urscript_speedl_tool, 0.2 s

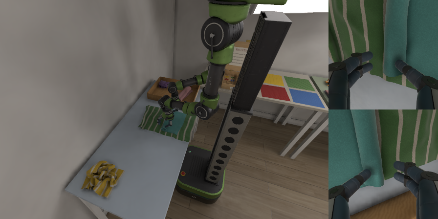R 47 919 1045, -34 93 13, -87 -36 33, 41, tips 0 -31 145, 12 27 147, -12 27 147. L -12 918 869, -34 93 13, 87 36 -34, 40, tips 0 31 146, 12 -27 147, -12 -27 146. Base. Camera 1760, 0 66 75, 100 0 0

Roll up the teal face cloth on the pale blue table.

speedl(in_tool([-0.001, 0.016, 0.007, 0.00, 0.00, 0.00]), a=5) # right
rq_move(176) # right
set_thumb([0.000, 0.013, -0.001]) # right
set_index([0.000, 0.000, 0.000]) # right
set_middle([0.000, 0.000, 0.000]) # right
speedl(in_tool([0.002, -0.017, 0.005, 0.04, -0.01, 0.01]), a=5) # left
rq_move(176) # left
set_thumb([0.000, -0.015, 0.000]) # left
set_index([0.000, 0.000, 0.000]) # left
set_middle([0.000, 0.000, 0.000]) # left
set_base([0.000, 0.000, 0.00])
